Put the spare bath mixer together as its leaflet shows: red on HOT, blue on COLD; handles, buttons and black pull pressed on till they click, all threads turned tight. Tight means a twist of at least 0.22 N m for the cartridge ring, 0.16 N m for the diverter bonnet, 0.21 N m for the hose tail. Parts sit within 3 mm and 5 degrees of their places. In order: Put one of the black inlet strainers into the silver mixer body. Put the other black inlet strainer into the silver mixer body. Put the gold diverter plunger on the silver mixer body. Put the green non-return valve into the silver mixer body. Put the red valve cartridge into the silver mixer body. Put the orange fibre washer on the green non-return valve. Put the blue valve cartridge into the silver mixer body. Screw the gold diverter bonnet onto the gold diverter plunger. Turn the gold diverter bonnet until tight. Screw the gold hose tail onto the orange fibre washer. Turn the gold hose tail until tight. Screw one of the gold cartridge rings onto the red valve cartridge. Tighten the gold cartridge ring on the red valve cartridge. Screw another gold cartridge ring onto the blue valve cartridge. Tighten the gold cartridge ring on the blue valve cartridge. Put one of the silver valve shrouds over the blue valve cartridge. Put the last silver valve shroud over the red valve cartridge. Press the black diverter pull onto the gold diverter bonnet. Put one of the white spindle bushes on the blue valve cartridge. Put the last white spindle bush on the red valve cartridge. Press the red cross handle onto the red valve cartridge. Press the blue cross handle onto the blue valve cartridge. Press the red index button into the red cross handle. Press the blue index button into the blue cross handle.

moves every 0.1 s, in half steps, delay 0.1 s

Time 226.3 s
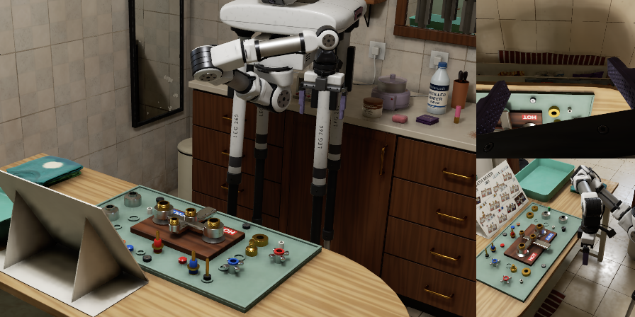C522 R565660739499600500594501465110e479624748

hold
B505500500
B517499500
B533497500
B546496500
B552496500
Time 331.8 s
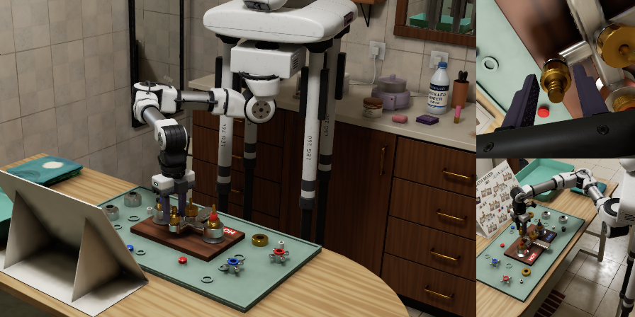C522 R461715672501600501576499565039e433655758

R500500500498394500500
R500502500498390500500
R500502500498390500500
R500500500498390500500
R500500500498390502500
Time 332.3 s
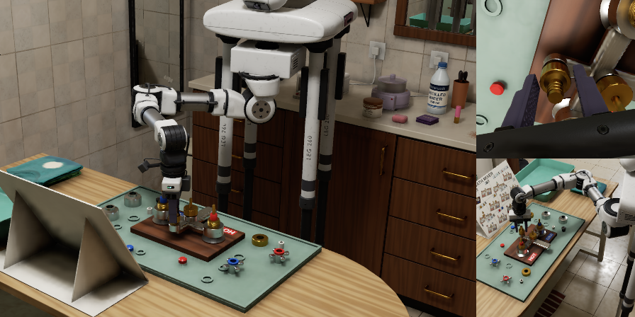C522 R461716672501600501494499600039e433657758

R500500500498388502500
R500500500498388500500
R500500500498390500500
R500500500498390500500e500510498
R500500500498390500500
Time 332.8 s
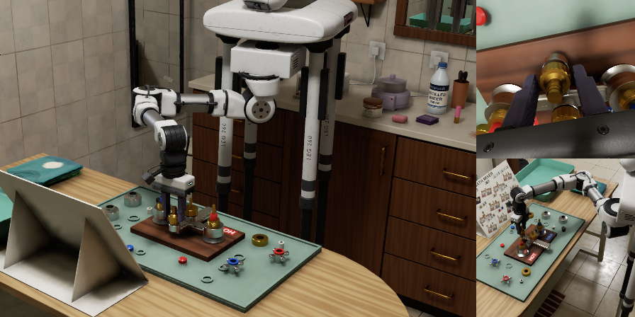C522 R461715672501600501412500547039e432659758

R500500500498390500500
R500500500498390502500
R500500500498390502500
R500500500498388500500
R500500500500388500500
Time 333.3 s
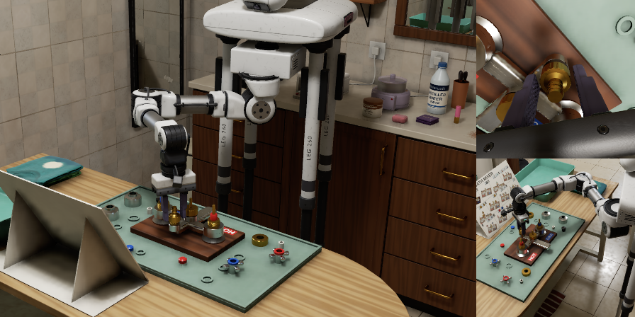C522 R461715672500600501414501449039e432661758

R500500500500390500500
R500500500498390500500
R500500500498390500500
R500500500498390500500
R500500500498390500500
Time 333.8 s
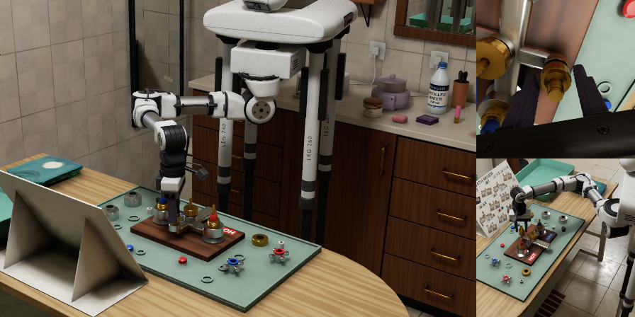C522 R461715672501600501510501401039e432662758

R500500500498390500500
R500500500498390500500
R500500500498388500500
R500500500498388502500e500512498
R500500500498390502500
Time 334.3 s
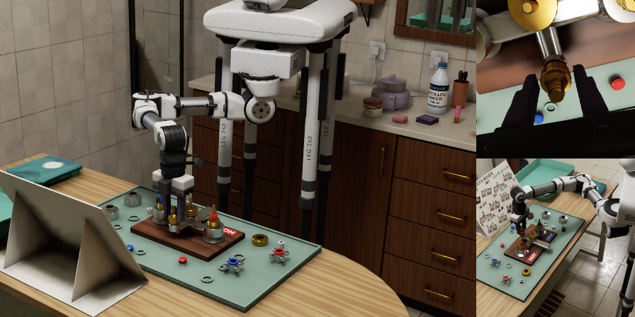C522 R461715672501600501591499458039e432664758

R500500500500398500500
R500500500500436500500
R500500500500476500500
hold
R500500500500500500480
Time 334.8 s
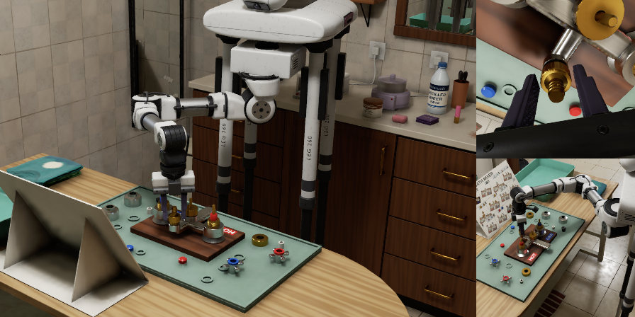C522 R461715672501600501599499516039e432664757

hold
hold
hold
R500500500500508500500
R500500500500546500500
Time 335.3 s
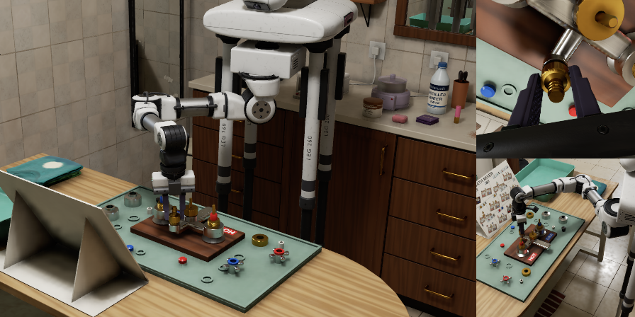C522 R461715672501600501599499516031e432664757

R500500500502588500500
R500500500502606500500
R500500500502610500500
R500500500502610500500e500500500
R500500500502610500500
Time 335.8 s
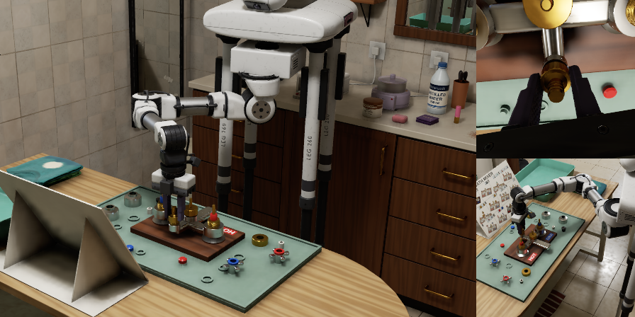C522 R461715672501600501578500437031e432663758

R500500500502612498500
R500500500502612498500
R500500500504610498500e500498500
R500500500504610498500
R500500500504610500500
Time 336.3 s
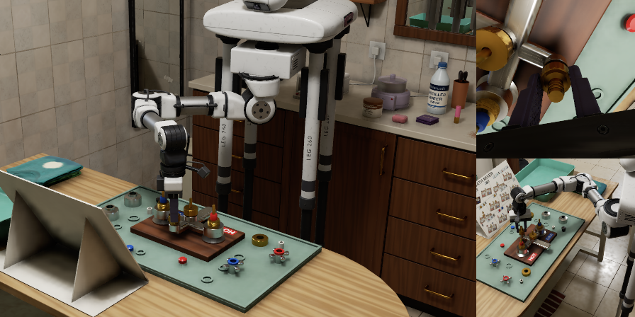C522 R461715672501600500486500401031e432662758

R500500500504610500500e500500498
R500500500504612498500
R500500500502612498500
R500500500502610498500
R500500500502610498500
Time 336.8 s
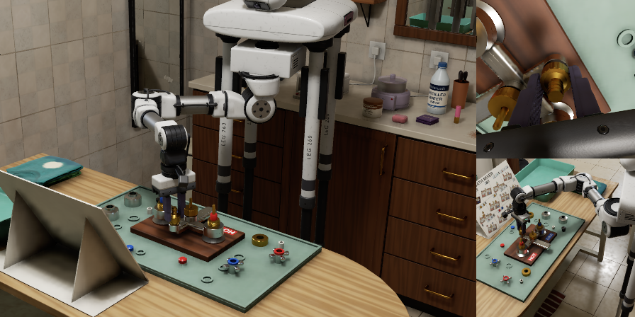C522 R461716672500600500413500452031e432661758

R500500500504610498500
R500500500504612498500
R500500500502612498500e500502500
R500500500500610498500
R500500500502610498500
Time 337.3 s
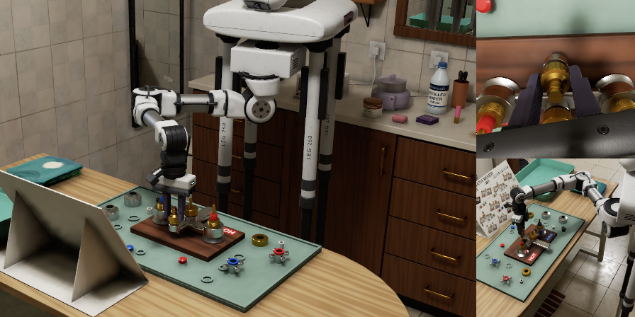C522 R461716672500600501419499559030e432660758

R500500500502610498500
R500500500502612500500
R500500500502612500500
R500500500502610498500e500496502
R500500500502610498500
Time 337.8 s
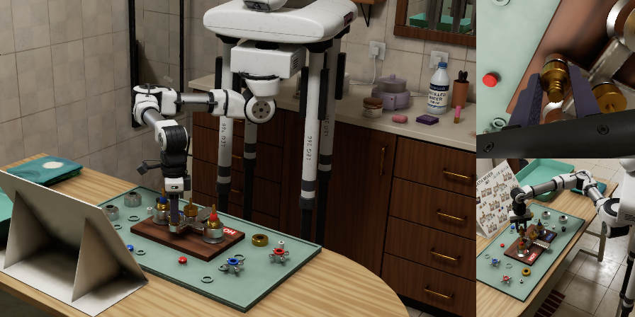C522 R461716672500600501508499600030e433657758

R500500500504610498500
R500500500504604498500
R500500500502566498500e500502498
R500500500502524498500
hold
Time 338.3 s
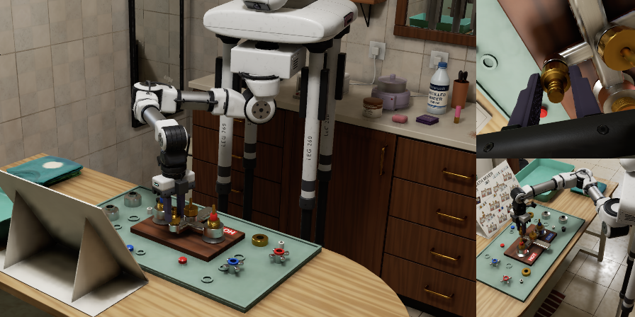C522 R461716672500600501576499564031e433656758

hold
R500500500502500498510
R500500500502500498509
hold
hold
hold
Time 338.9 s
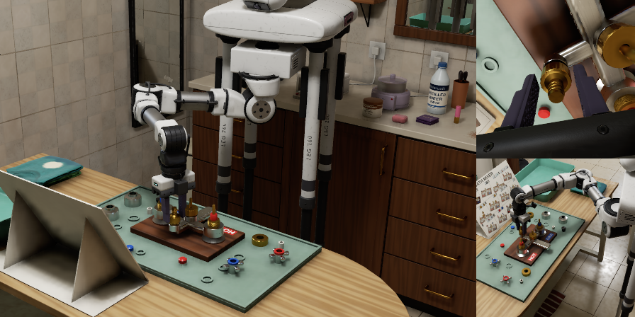C522 R461716672501600501578499563040e433656758

hold
R500500500500474500500
R500500500498432500500
R500500500498402500500
R500500500498390502500
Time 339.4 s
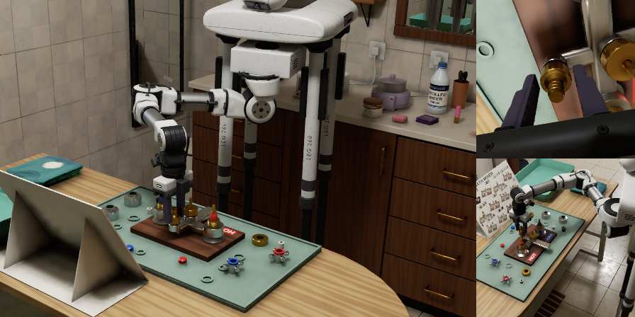C522 R461716672501600501544498590039e433657758

R500500500498388502500
R500500500498390500500
R500500500500390500500
R500500500498390500500
R500500500498390500500
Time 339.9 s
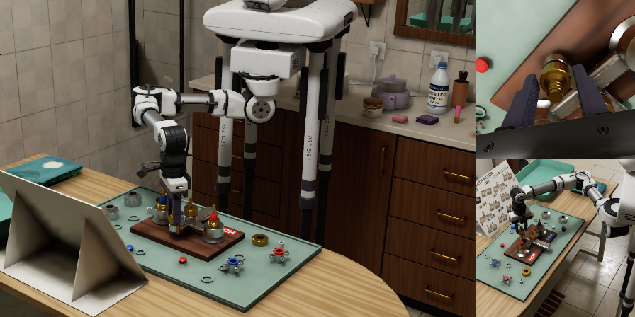C522 R461716672501600501446499584039e433658758

R500500500498390500500
R500500500498388500500
R500500500498388500500
R500500500498390500500
R500500500498390500500e500510498
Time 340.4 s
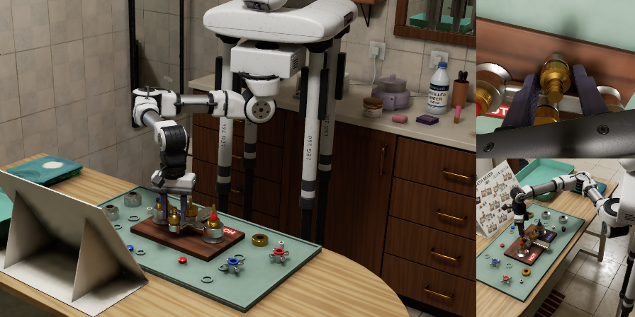C522 R461716672501600501400501507039e432660758

R500500500498390502500
R500500500498390500500
R500500500498390500500
R500500500498390500500
R500500500498390500500
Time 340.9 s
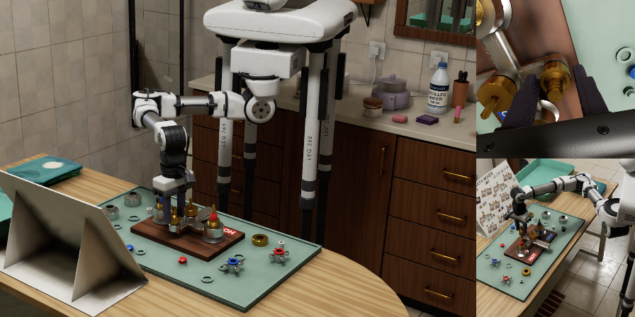C522 R461716672501600501442501418039e432661758

R500500500498388500500
R500500500498388500500
R500500500498390500500
R500500500498390500500
R500500500498390502500
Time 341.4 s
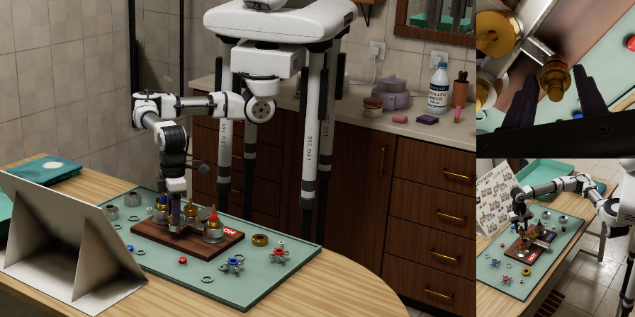C522 R461716672502600501549500413039e432663758

R500500500498390502500
R500500500500390500500e500510498
R500500500500390500500
R500500500498390500500
R500500500498414500500
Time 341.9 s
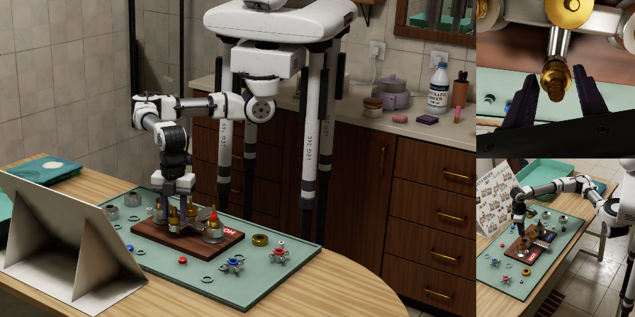C522 R461716672501600501600499497039e432664757

R500500500500456500500
hold
hold
R500500500500502502480
hold
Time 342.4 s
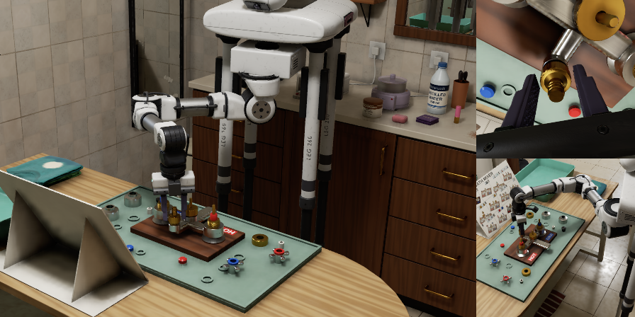C522 R461716672501600502599499516039e432664757

hold
hold
hold
hold
R500500500500524498500
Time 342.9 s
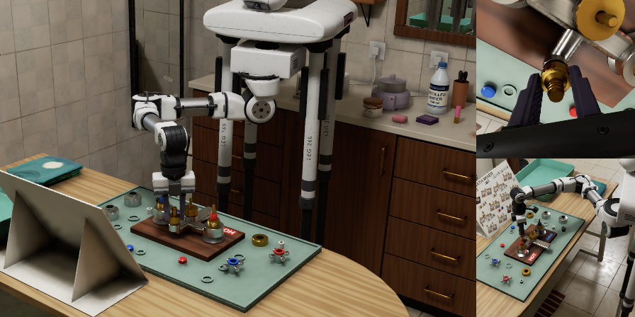C522 R461716672500600502599499516031e432664757

R500500500500568498500
R500500500500600500500
R500500500502610500500
R500500500502610498500e500502500
R500500500502610498500
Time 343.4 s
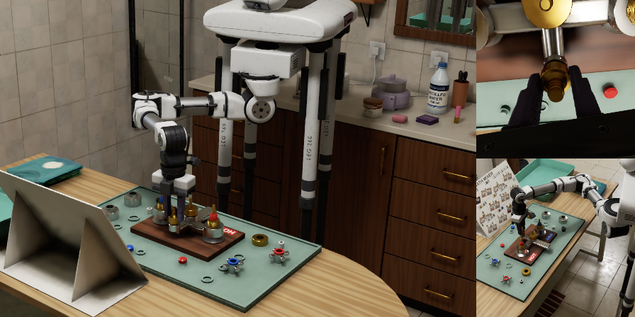C522 R461716672501600501584500445031e432663757

R500500500502610500500
R500500500502610500500
R500500500502610500500e500500500
R500500500502612498500
R500500500504612498500
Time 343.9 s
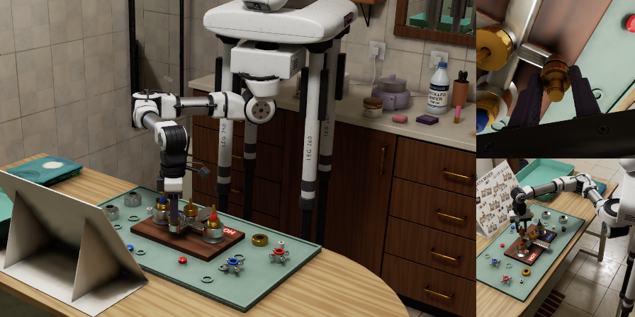C522 R461716672501600500497500400030e432662758

R500500500504610498500
R500500500504610500500e500500498
R500500500504612498500
R500500500502612498500
R500500500502610498500
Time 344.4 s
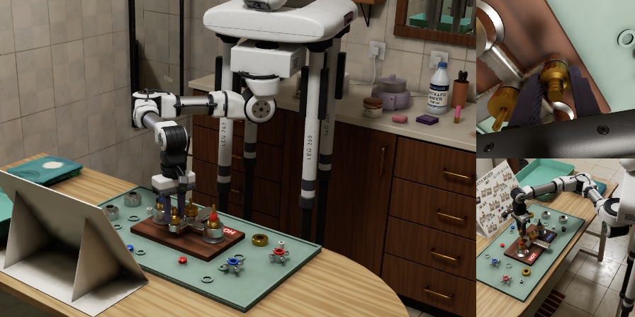C522 R461716672500600500408500461031e432661758

R500500500502610498500
R500500500502610498500
R500500500502610498500e500500500
R500500500502612498500
R500500500502612498500
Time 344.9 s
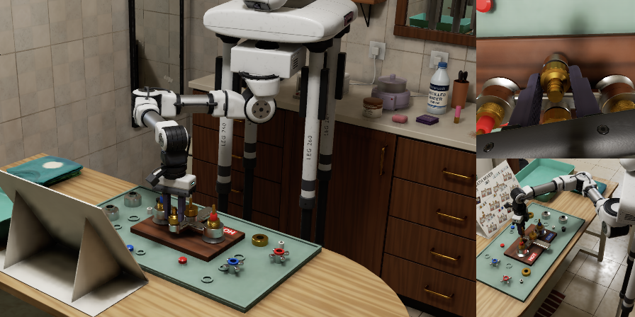C522 R461716672500600501419500558030e432660758

R500500500502610498500
R500500500502610498500
R500500500502610498500e500500500
R500500500502612500500
R500500500502612500500
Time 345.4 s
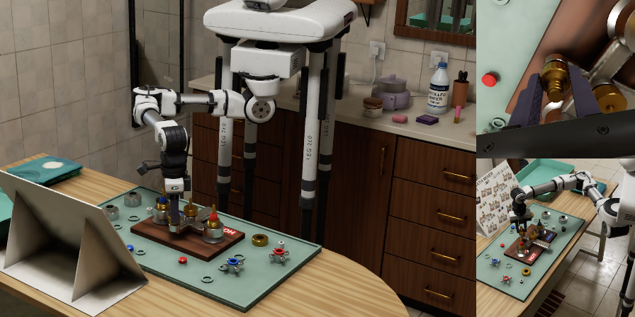C522 R461716672500600501498499600030e432659758

R500500500504610498500
R500500500504610498500
R500500500504586498500
R500500500502542498500
hold
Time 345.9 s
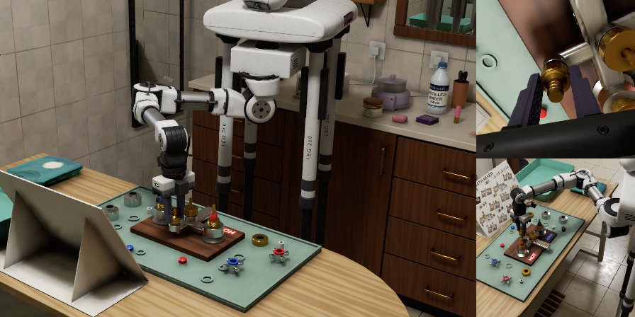C522 R461716672500600501576499565031e433656758

R500500500502502498500
hold
hold
R500500500502500498510
R500500500502500498509
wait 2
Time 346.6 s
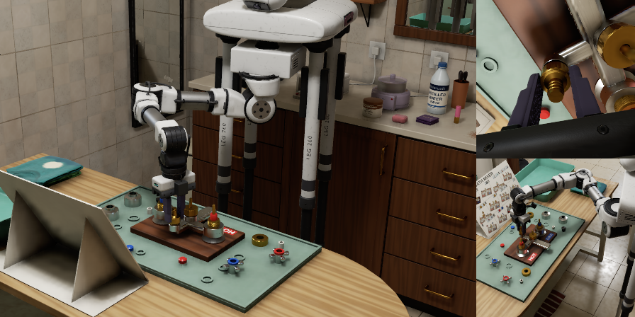C522 R461716672500600501578499563040e433656758

hold
hold
R500500500500476500500
R500500500498438500500
R500500500498410500500e498514504
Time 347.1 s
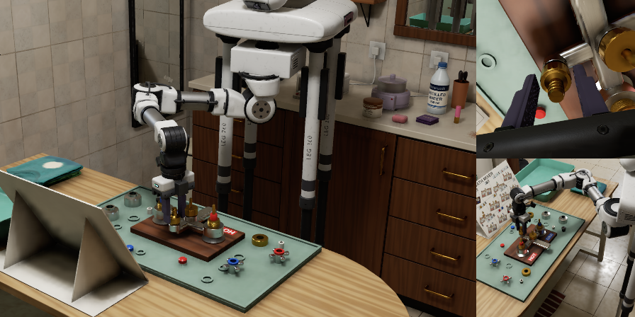C522 R461716672501600502563498578039e433656758

R500500500498400500500
R500500500498400500500
R500500500498400502500
R500500502500400502500
R500500500500400500500
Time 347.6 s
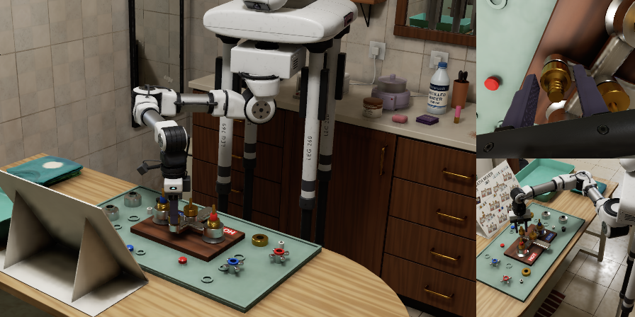C522 R461716672500600501475499597039e433658758

R500500500498400500500
R500500500498400500500
R500500500498400500500
R500500500498398500500
R500500500498398500500
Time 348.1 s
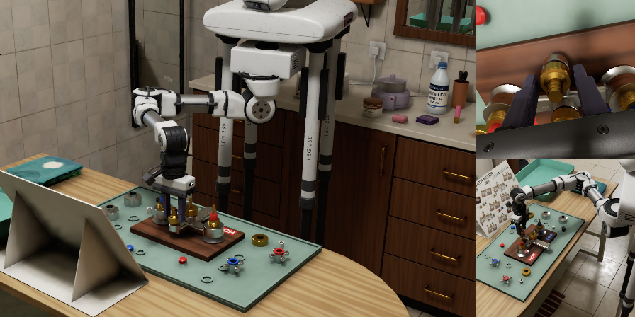C522 R461716672500600501411500546039e432659758

R500500500498400502500
R500500500498422502500
R500500500500462500500
hold
hold
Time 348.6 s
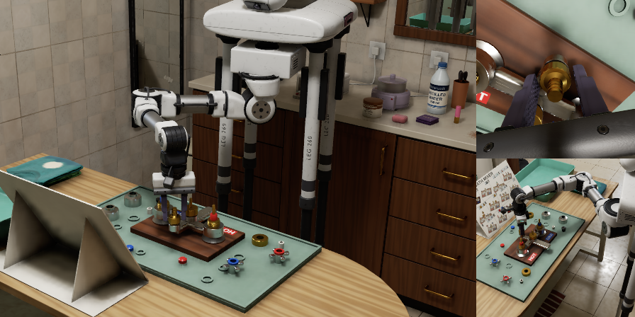C522 R461716672500600501401500484039e432660758

R500500500500500500480
hold
hold
hold
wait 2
R500500500500522500500e500508498
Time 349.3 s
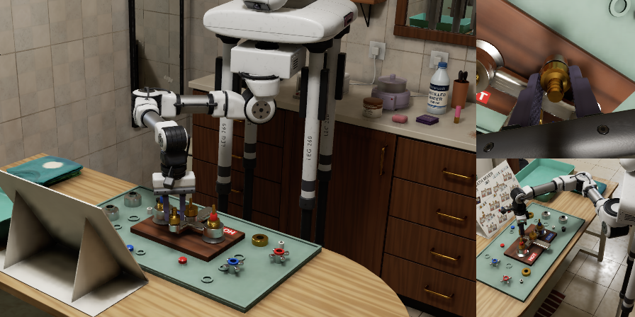C522 R461716672500600501401500484031e432660758

R500500500500558500500
R500500500502584500500
R500500500502594500500
R500500500502594500500
R500500500502594500500
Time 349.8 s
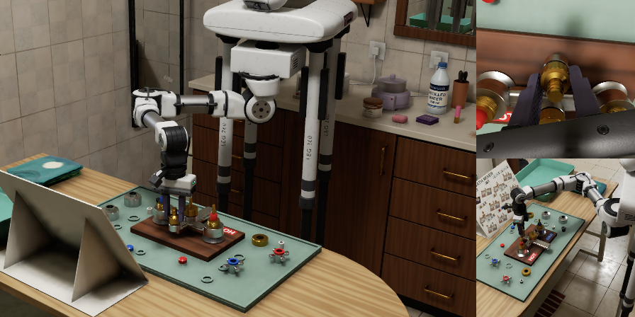C522 R461716672500600501411500545030e432660758

R500500500502594498500
R500500500502594498500e500500500
R500500500502590500500
R500500500502580500500
R500500500502574500500
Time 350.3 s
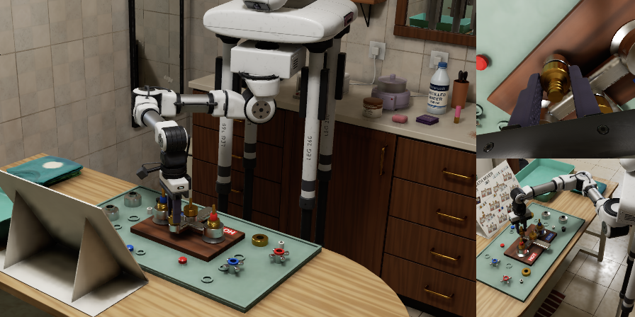C522 R461716672500600501468499595030e433659758

R500500500502572498500
R500500500502556498500
R500500500502530500500
hold
hold
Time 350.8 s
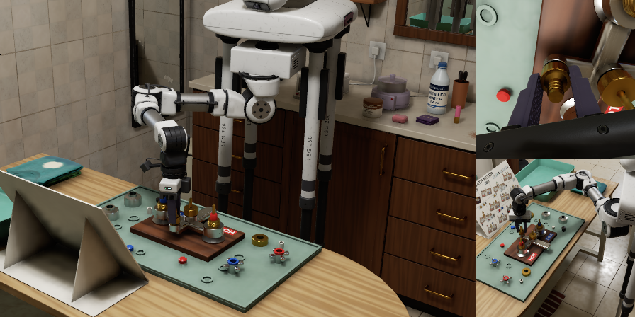C522 R461716672500600501519499598031e433657758

R500500500500502500514
hold
hold
hold
hold
hold
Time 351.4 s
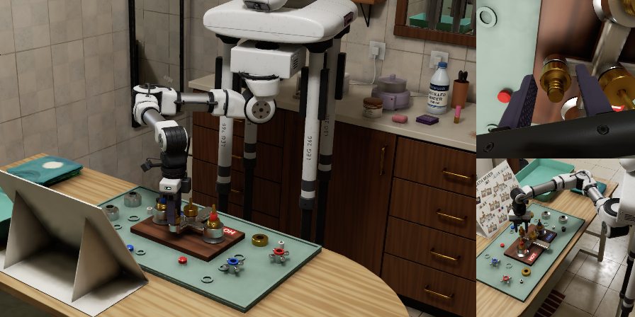C522 R461716672500600501520499598045e433657758

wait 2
R500478500
R502452500500496500517e502484498
R508428501500474500500
R520418501500446500500
R554436502500424500500
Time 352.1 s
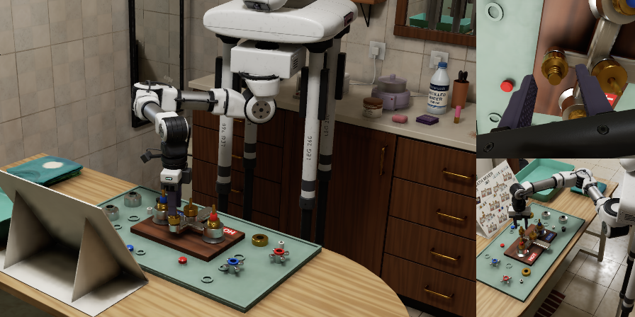C522 R461707672500600501513499599048e433654757

R588464504500410502500
R604484505500404502500
R606490507500404500500
R606496507500404500500
R604504505500402500500e522516443
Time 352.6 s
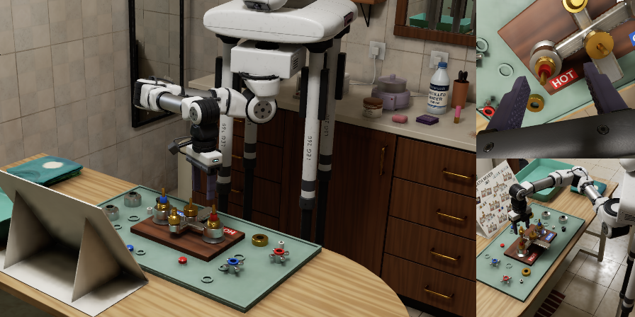C522 R483697673499600501437499577062e436650749

R600522505500402500500e522526443
R592542504500404500500e524536443
R582562504498404500500e521544451
R570576503498404500500e519544461
R560582504500408500500e518548465
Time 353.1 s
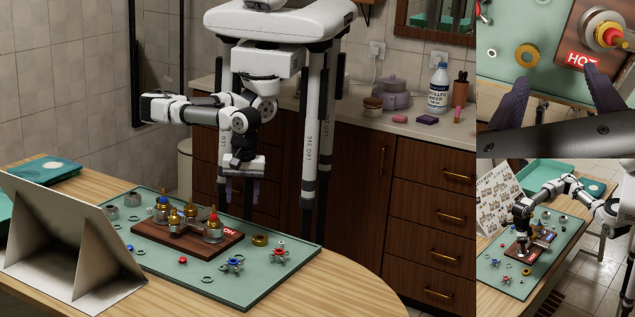C522 R510707674498600499401498488062e443659732

R552578503500416498500e516546471
R536564502498440498500
R516548501498468500500
R506524498500488500500
hold
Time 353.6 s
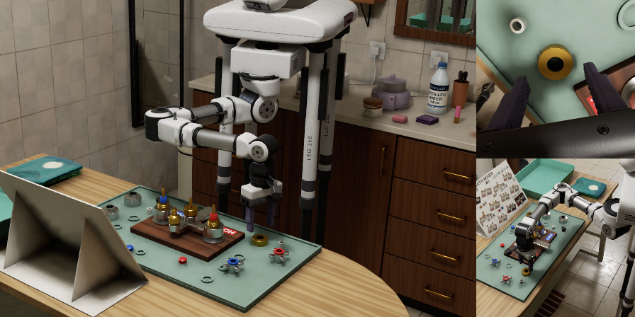C522 R520724675499600499422498438062e446667728

R500500500
hold
R498502500
R498514500
R498526498502500500500
R500528498
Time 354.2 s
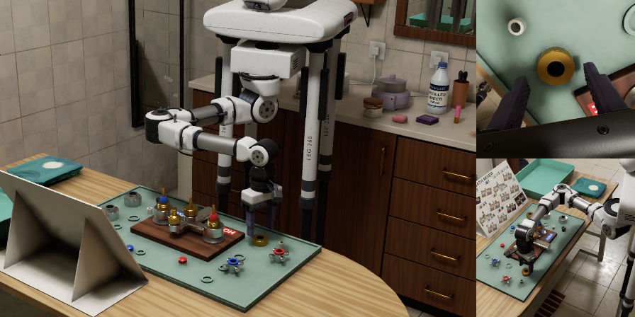C522 R520726675499600499422499437062e446668728

R500526498
R498522500
R498516500
R500508500
hold
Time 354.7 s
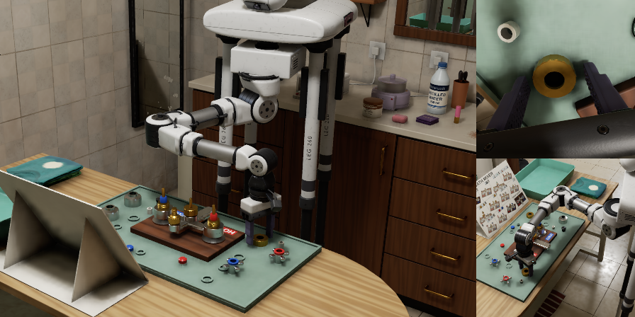C522 R520732674499600500422499437062e447671728

hold
R500500500500500500471
hold
hold
hold
hold
